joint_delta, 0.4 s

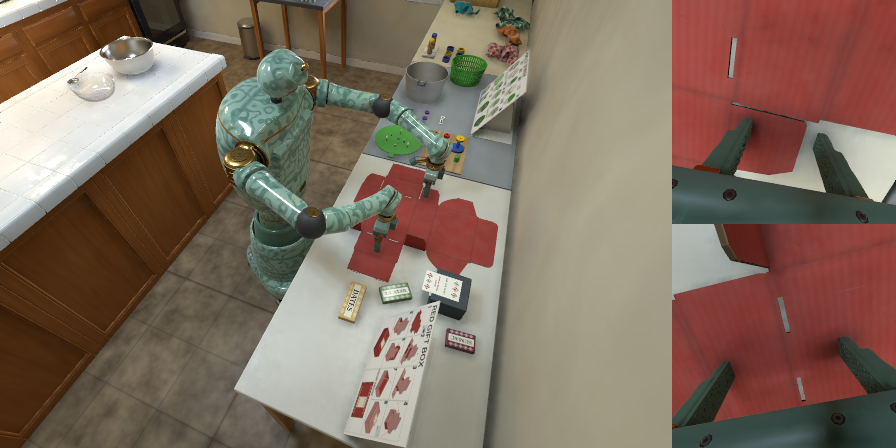R joints 98 27 -102 86 116 -92 87, 541 -127 15, 0 0 -100, 0 100 0, 109. L joints 93 19 -93 49 120 -96 59, 646 182 14, 0 -6 -100, 0 100 -6, 65. Torso joints 268. Base. Camera 666 -878 1030, -24 58 -78, 93 37 -1

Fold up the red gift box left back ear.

R484497498489483513491501 L495481501483496504500499 T499 B500500500
